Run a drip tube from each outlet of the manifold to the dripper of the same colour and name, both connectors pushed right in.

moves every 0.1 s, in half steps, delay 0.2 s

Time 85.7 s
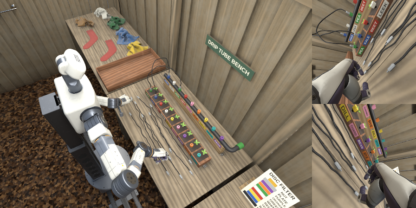C552 R508830375529588463584495554012t517528606i517565608m506544574r490540566l479539560e463739313 L434831496480588542415505448012t518472606i517434607m506456574r490459566l478461560e355814504

B500484500
R496496507498500499500
hold
R497498505
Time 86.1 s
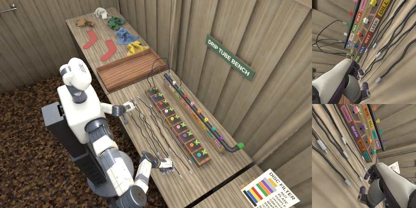C552 R516831361529589463584495553012t517528606i517565608m506544574r490540566l479539560e470739299 L442830482479588543415505448012t518472606i517434607m506456574r490459566l478461560e362814490

hold
hold
hold
hold
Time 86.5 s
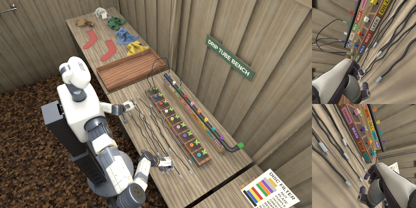C552 R515830363529588463584495553012t517528606i517565608m506544574r490540566l479539560e469740300 L441831484480588542415505448012t518472606i517434607m506456574r490459566l478461560e362814491

hold
R499520502 L500522500e484502487
R499544502 L503542499500502500500e470502475
R499558502 L502556496
